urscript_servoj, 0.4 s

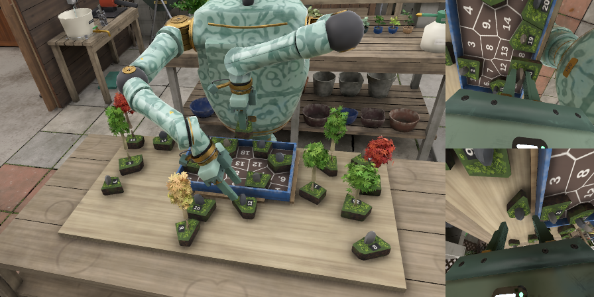R joints 91 15 -94 72 -92 70 118, 539 35 109, -3 50 -86, -100 -6 0, 52. L joints 120 12 -108 125 -99 80 -7, 300 17 156, 0 1 -100, -100 0 0, 16. Torso joints 355. Base. Camera 1210 227 794, -75 -24 -62, -24 97 -9
servoj([1.5892, 0.2638, -1.6463, 1.2588, -1.6069, 1.2156, 2.0649]) # right
rq_move(134) # right
servoj([2.0890, 0.2114, -1.8829, 2.1734, -1.7341, 1.3957, -0.1165]) # left
rq_move(218) # left
set_torso([0.355])
set_base([0.000, 0.000, 0.0000])

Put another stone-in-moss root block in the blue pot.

servoj([1.5448, 0.2142, -1.6548, 1.2048, -1.6158, 1.1813, 2.0744]) # right
servoj([2.0313, 0.1959, -1.9338, 2.1624, -1.7960, 1.3486, -0.0878]) # left
rq_move(255) # left
set_base([0.000, 0.000, -0.0003])
